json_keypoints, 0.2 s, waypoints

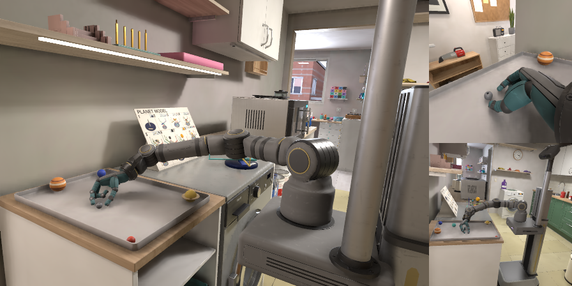R 609 214 16, -37 67 -64, 87 49 0, 16, tips 12 19 105, 13 60 106, 5 36 62. Base. Camera -24 699 348, 46 -87 -18, -88 -48 5
{"arm": {"points": [653.3, 133.1, 93.2, 592.9, 204.8, 16.1, 624.4, 222.4, 16.2], "thumb": [12.3, 19.5, 104.6], "index": [12.8, 59.8, 105.6], "middle": [5.4, 36.4, 61.9]}, "base": [0.0, 0.0, 0.000]}

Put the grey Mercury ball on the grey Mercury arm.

{"arm": {"points": [653.3, 133.2, 93.3, 592.7, 204.7, 16.1, 624.6, 222.5, 16.2], "thumb": [12.4, 19.3, 104.6], "index": [12.8, 60.4, 105.6], "middle": [5.4, 36.5, 62.2]}, "base": [0.0, 0.1, 0.000]}
